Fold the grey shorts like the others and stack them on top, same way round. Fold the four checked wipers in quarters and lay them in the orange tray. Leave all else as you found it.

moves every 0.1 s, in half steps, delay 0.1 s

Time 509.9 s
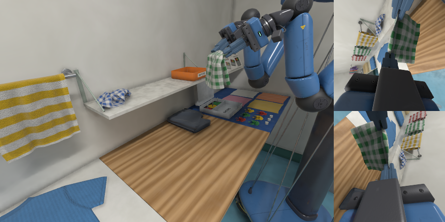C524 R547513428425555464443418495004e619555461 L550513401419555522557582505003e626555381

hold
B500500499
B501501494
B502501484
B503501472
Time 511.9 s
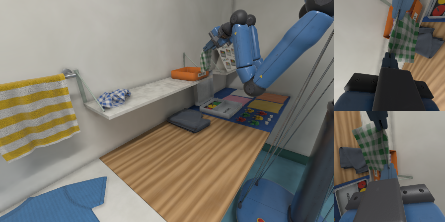C524 R570513518420555522453418534004e646555496 L554513496454555570547582466003e599555431

B504501466
B503501477
B501500487
hold
hold
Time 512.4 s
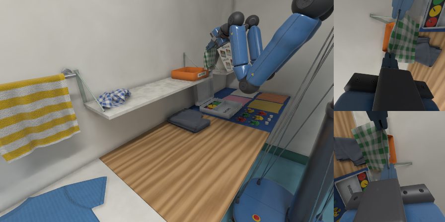C524 R579513530423555531457418539004e652555499 L561513511462555575542582461003e598555441

hold
hold
hold
hold
hold
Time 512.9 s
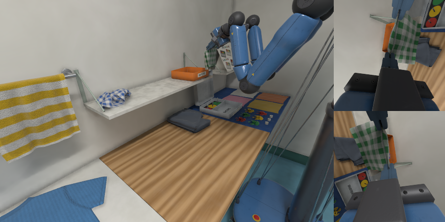C524 R580513530423555532458418539004e652555499 L561513510462555575542582461003e598555440

hold
hold
hold
hold
hold
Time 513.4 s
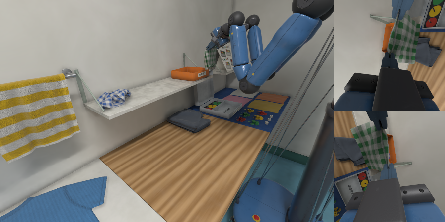C524 R580513530423555532458418539004e652555499 L561513510462555575542582461003e598555440

hold
hold
hold
hold
hold
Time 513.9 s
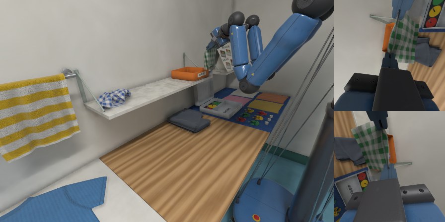C524 R580513530423555532458418539004e652555499 L561513510462555575542582461003e598555440

hold
hold
hold
hold
hold
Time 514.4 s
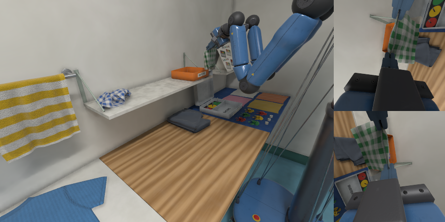C524 R580513530423555532458418539004e652555499 L561513510462555575542582461003e598555440

hold
hold
hold
hold
hold
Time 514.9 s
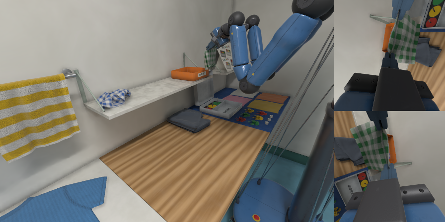C524 R580513530423555532458418539004e652555499 L561513510462555575542582461003e598555440

hold
hold
hold
hold
hold
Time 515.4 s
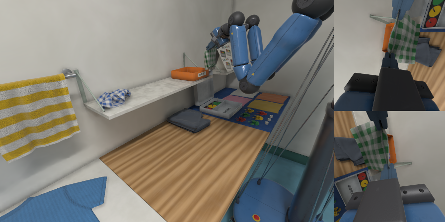C524 R580513530423555532458418539004e652555499 L561513510462555575542582461003e598555440

hold
hold
hold
hold
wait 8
R497500503 L497500503
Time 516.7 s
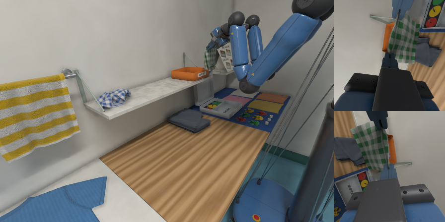C524 R580513530423555532458418539004e652555499 L561513510462555575542582461003e598555440

R491500506 L491500506
R485500512 L485500512
R479500520 L478500518
R468500527 L468500527
R461500533 L461500533
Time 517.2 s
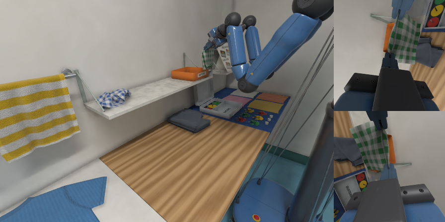C524 R575513534423555531457418539004e651554501 L557513514462555575542582461003e597554441

R460500536498500499500 L459502534498498499500
R460500536 L460502536
R460502536 L460502536
R462504535500500500500 L461504533500500500500
R465512532498500499500 L465514532497500497500
